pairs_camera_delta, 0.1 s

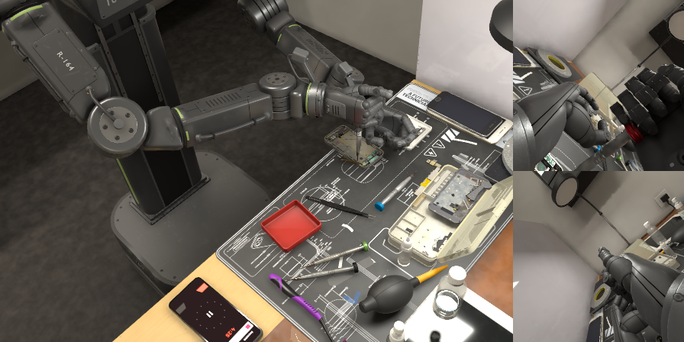R 234 -141 885, 93 -33 14, 33 65 -69, 0, tips 46 84 65, 19 39 48, 4 38 45, -11 35 39, -24 36 53. L 235 -43 904, -19 76 -62, -97 -7 21, 11, tips 15 -22 91, 14 -57 92, 5 -36 62, -8 -34 56, -18 -33 50. Base. Camera 763, -11 -65 -75

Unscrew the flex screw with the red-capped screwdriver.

R: position x=+1 y=+0 z=+0 index index_x=+0 index_y=+2 index_z=-1 middle middle_x=+0 middle_y=+2 middle_z=+0 ring ring_x=+0 ring_y=+1 ring_z=-1 little little_x=+0 little_y=+1 little_z=+0 | L: grip=+1 thumb thumb_x=+0 thumb_y=+0 thumb_z=+0 index index_x=+0 index_y=+0 index_z=+0 middle middle_x=+0 middle_y=+0 middle_z=+0 ring ring_x=+0 ring_y=+0 ring_z=+0 little little_x=+0 little_y=+0 little_z=-1 | base forward=+0 left=+0 turn_left=+0.0
